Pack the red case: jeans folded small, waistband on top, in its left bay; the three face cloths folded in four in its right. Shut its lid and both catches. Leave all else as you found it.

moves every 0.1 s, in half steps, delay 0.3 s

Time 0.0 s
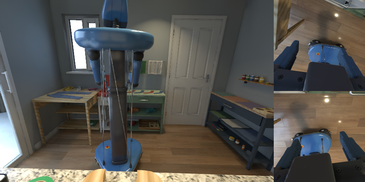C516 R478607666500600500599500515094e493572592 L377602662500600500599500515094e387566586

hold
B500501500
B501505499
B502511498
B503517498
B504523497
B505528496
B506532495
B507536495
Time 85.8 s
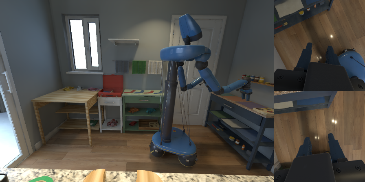C516 R812605544526597503502502400041e723577539 L765604623539588474438504422035e676596642

B532509483
B531509483
B529508484
B528507485
B526507486
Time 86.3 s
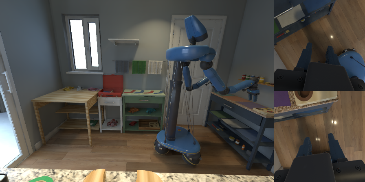C516 R827605539526597501495502400041e737577540 L785604621537588471432504426035e697596646

B525507487
B523506488
B521505489
B519505490
B516505491
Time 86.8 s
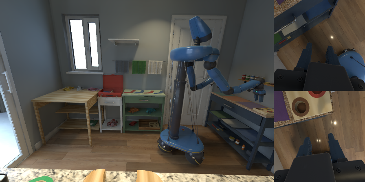C516 R838605534526597500490502401041e748577540 L800604619535588469429504430035e714596648

B514504492
B512503494
B510503495
B508502496
B505501497
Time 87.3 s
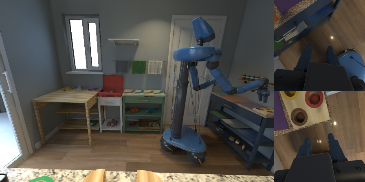C516 R844605531526597499487502401041e755577540 L809604616534588468426504432035e724596649

B503501499
hold
hold
hold
hold
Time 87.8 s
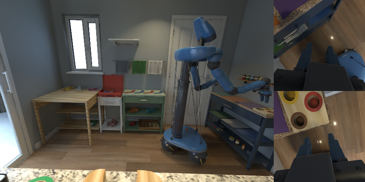C516 R846605530526597499486502401041e757577540 L812604616534588468426504433035e727596649

hold
B499500501
B493498505
B485495511
B477493517
B469490523
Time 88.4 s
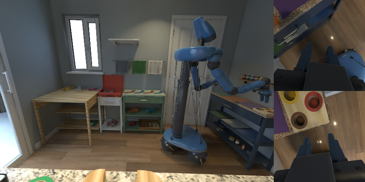C516 R846605531526597499486502401041e756577540 L812604616534589468426504433035e726596649

B462488528
B456485533
B451483537
B445481541
B441480545
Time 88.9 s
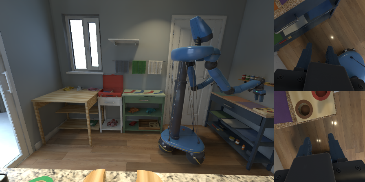C516 R835605540526597501494502400041e744577542 L794604623536588471432504427035e703596648

B438479547
B436478549
B435477549
B435477550
B435477549
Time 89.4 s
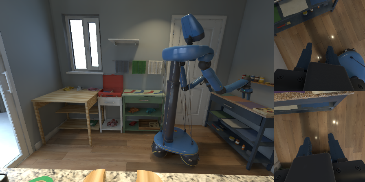C516 R811605556525597505511502401041e720577543 L757604631541588477445504417035e662596640

B437478548
B440479546
B443481544
B447483540
B453484536
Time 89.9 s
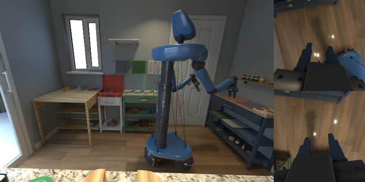C516 R782605569524597510529502404041e695577539 L714603632544588485462504408035e620596624

B459486531
B465489527
B472492521
B480494515
B488496509
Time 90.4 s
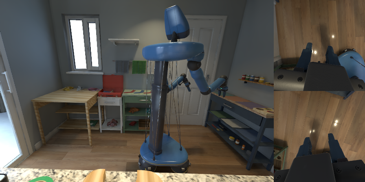C516 R759604575523597513542502409041e678577534 L683603628546588492475504403035e592596609

hold
B498502502
B497505503
B494507505
B492510507
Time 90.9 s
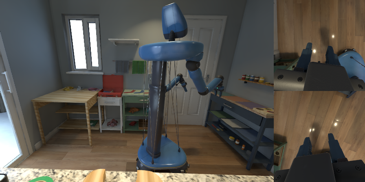C516 R752604577522597514546502411041e674577533 L674603626546588494479504402035e586596604

B489513509
B487516511
B485518513
B484521515
B482524517
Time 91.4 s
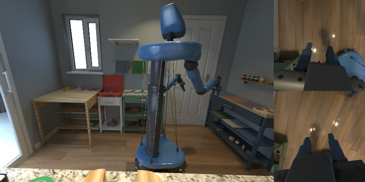C516 R745605584521597515548502413041e667577538 L666603631546588495481504402035e577596607

B480526519
B478528520
B476531521
B474533523
B472535525
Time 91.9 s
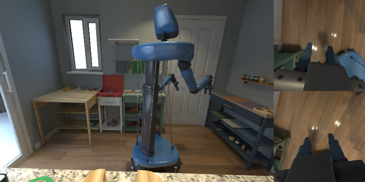C516 R726605600520597516554502416041e650577550 L644604642546589498488504401035e556596613

B471536527
B469538528
B468540529
B467542529
B466543530
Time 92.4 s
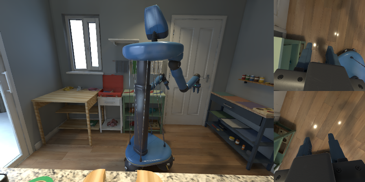C516 R697605621519597518562502421041e625577565 L611604656547588502497504400035e525596618

B465544532
B464545533
B463546533
B462547533
B462547534
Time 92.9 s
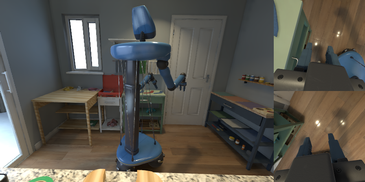C516 R658605644517597520570502429041e592577579 L568604668546588508509504400035e487596620

B462547534
B462548534
B461548535
B461548535
B462547534
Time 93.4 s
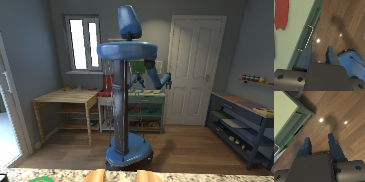C516 R611605663514597522579502439041e555577591 L520604675545588513522504402035e445596618

B462547533
B463546533
B463545533
B464544532
B465544531
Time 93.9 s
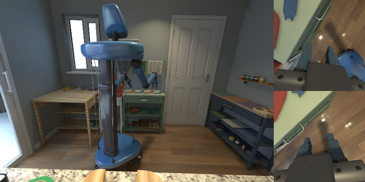C516 R562605676511597523586502450041e516577597 L470604676543588519534504406035e403596609

B467543530
B468541530
B469539529
B470537527
B471536525
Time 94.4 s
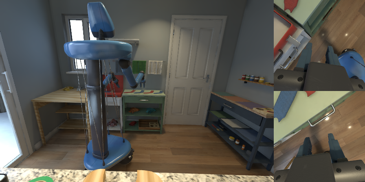C516 R516605682508597525592502460041e480577599 L424603672540588524545504411035e367596597

B473534524
B475532523
B477529521
B479527519
B481525518
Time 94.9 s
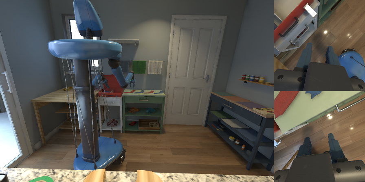C516 R478605683506597525595502470041e451577597 L388603663537588528554504416035e339596584

B482523516
B484520514
B487517512
B489515511
B491512508
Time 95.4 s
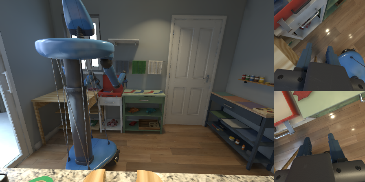C516 R451605682504597526597502476041e432577593 L363604656535588531560504420035e320596574

B493509506
B496506504
B498503503
B499503501
B501509501
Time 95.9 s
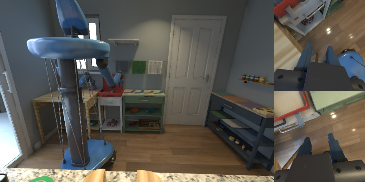C516 R438605680503597526598502480041e423577592 L351604652534588532562504422035e312596569

B502520502
B504531503
B504541504
B505549505
B506556506
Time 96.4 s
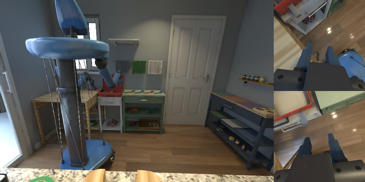C516 R435605681502597526598503480041e419577593 L347603652533589532563505422035e308596570

B507560506
B507563506
B507565507
B507566507
B507565507
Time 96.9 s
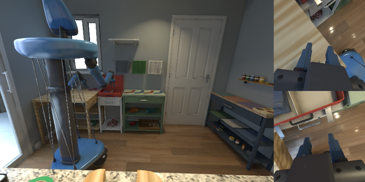C516 R399605690502597526598502482041e383577602 L312604659533588533564504424035e273596576

B507561506
B506556506
B506549505
B505541504
B504532503
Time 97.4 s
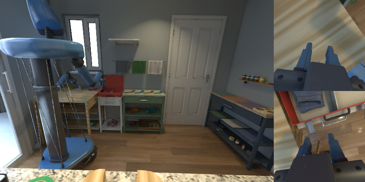C516 R360605699502597526599502485041e347577610 L274604665533588533566504425035e237596581

B502523503
B501513501
B502505500
B506506500
B512512500
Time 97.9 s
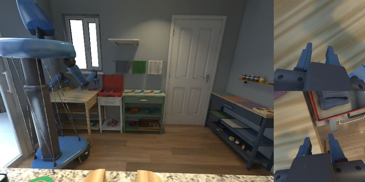C516 R339605703502597526599502486041e330577613 L253604668532588534567504426035e221596583

B519521500
B525527500
B529531500
B531533500
B531533500
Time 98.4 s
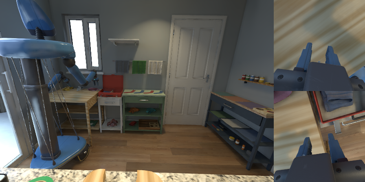C516 R334605709501597526599503486041e322577621 L248603674532589534567505426035e213596591

B529531499
B526527499
B522523500
B517517501
B510510500
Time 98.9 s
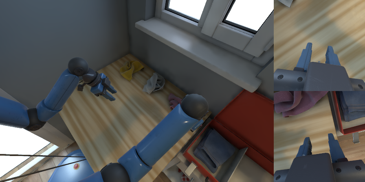C553 R554642314520597517558502419041e484614260 L470641352547588500493504400035e386633318

hold
hold
hold
hold
hold
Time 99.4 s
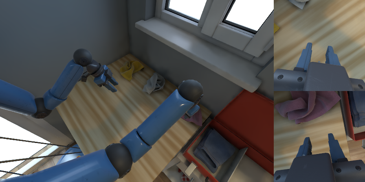C553 R555643323520597517558502419041e484614267 L471641361547588500493504400035e387633325

hold
hold
hold
hold
R491496492504494498503 L505500511501498503500
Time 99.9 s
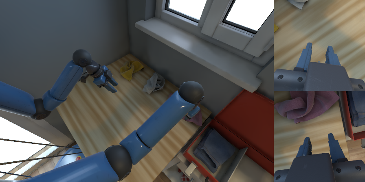C553 R555642323520597517559502419041e484614267 L471641360547588500493504400035e387634325

R482492488509486494505 L511502527501498506500
R475488484512480489500 L517504540502498511500
R467486478515476488504 L521506548503496514500
R462488475515472488500 L522508550503496514500
R460488476516472487504 L520512549503496514500
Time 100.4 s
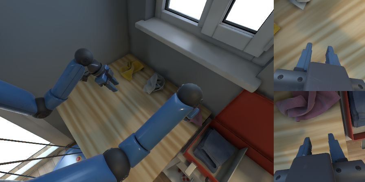C553 R552641320521595522564504423046e480619263 L472642364544590501494504400035e391632328

R458488477516472487500 L517514547503494514500
R456490476515472488503 L517514547506494513503
R456492476515472488500 L515516546506496513500
R456492476518474488503 L515518543503496514500
R454492475518474488500 L515520543503494514500
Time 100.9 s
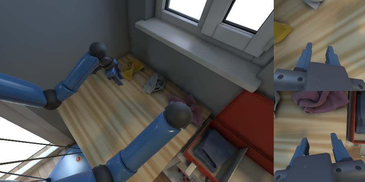C553 R541638314525587542582504443056e468629251 L478645377531595505498506400035e402626336

R453494474517472489504 L513520542504494512500
R449496476517472492500 L512522539504496512500
R449496476519474496503 L511522538503496514500
R446496476523474498500 L510522540503496514500
R444498475523474498504 L508524539503496514500
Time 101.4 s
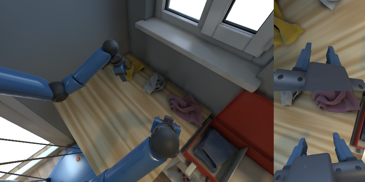C553 R529636307521576561594501467063e455635240 L482650389518598510501510400038e410619342

R442500476522474500500 L507526536504496512500
R440498475522474500504 L506526535504496512503
R438500474522474500500 L506526535501496510500
R437500475522472500503 L507528533497496508500
R435502474522472500500 L506532530495498504500
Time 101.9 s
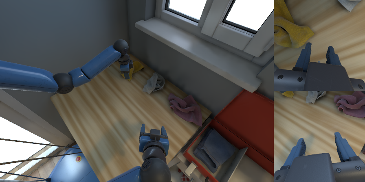C553 R513635301505562579600503491074e442637232 L485658400505599513503512401038e418611348

R437504475522474500500 L504536527494500501500
R447502479517480499500 L503532521494500498500
R459502485513484499500 L500524514496500499500
R478500490507490500500 L499512509
R495500497502496501503
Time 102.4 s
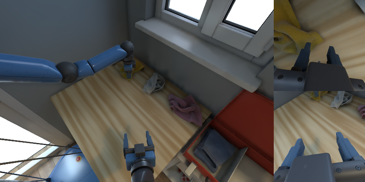C553 R496636294485544588599501516077e430637230 L487667408499600509505509400041e424601356

R500500500
hold
hold
hold
hold
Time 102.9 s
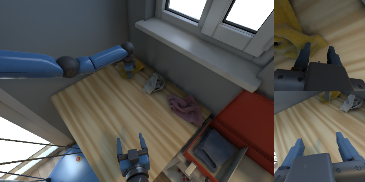C553 R492636292480541589598500522077e429637230 L487669410499600507505507400041e424599357

hold
L502512501498498499500
L503524499
L500526500498498499500
L502524501498498499500
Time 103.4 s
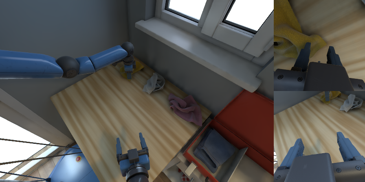C553 R492636292480541589598500522080e429637230 L487669410500600507505507400041e424599357

L502526501497496501500
L501524498
L498512499500498500500
L498504499500500500490
L498504503502500501493
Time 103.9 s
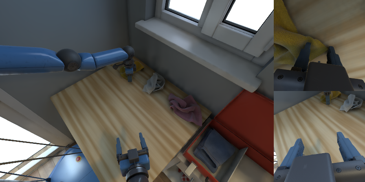C553 R492636292480541589598500522080e429637230 L487677410500600505508505400041e429589361

L498504506503500499485
L498504506503500499500
L497502508503500502490
L496502509503500502490
L496502509502500501490e504482505
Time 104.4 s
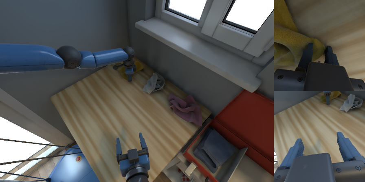C553 R492636292480541589598500522080e429637230 L487678411500600507508507401034e429590361

L497502508503500499490e502498504
L496500507503500499490e498510499
L498500503502500501490e497508498
L497502501500500500490e502506501
R500500500 L500500500500500500490e500502500
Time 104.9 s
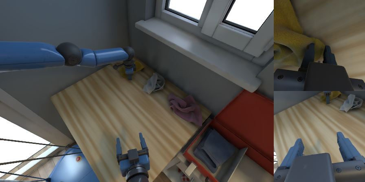C553 R492636292480541589598500522080e429636230 L487678413500599511508511401024e430586362

L498500499500500500494
L498500499500500500493
L500500500500500500494
hold
L500500500
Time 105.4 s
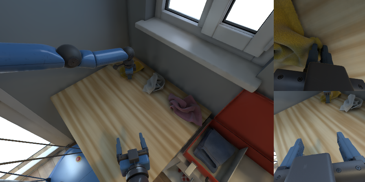C553 R492636292480541589598500522080e429637230 L487678413499599511508511401004e429589362

hold
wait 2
L500492500501502498500
L495482497504504498500
L491478492504504498500
L489472491504506498500
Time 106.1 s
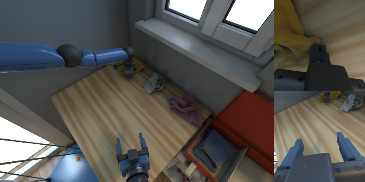C553 R492636292480541589598500522080e429637230 L487677414500599511507511401003e428591361

L489460488508510496500
L484448485512512493500
L482438481513514492500
L478432479517518489500
L478428479519522489500
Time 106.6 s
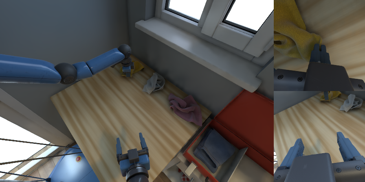C553 R492636292480541589598500522080e429637230 L484667411505598518501517402003e417609352

L477428477520522487500
L479430477520524487500
L481432478520524487500
L481430478520524487500
L480430475520524487500
